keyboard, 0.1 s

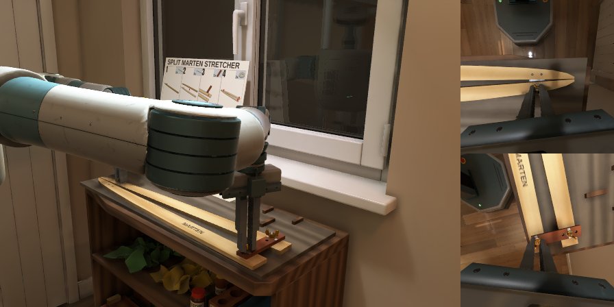R 41 400 772, 0 100 0, 91 0 41, 12. L -348 412 1233, 0 100 0, -79 0 61, 12. Base. Camera 453, 0 25 97, 100 -1 0

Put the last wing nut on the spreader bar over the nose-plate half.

R> e12 x12 L> x12
